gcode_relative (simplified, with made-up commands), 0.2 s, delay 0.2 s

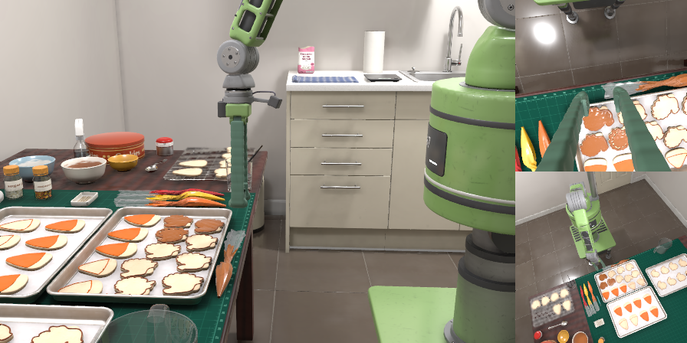R 623 -62 95, 0 9 -100, 1 100 9, 50. Camera 487 1159 517, 7 -96 -28, -100 -7 -1

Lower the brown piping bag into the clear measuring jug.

G91 G1 X0.5 Y1.3 Z-0.6
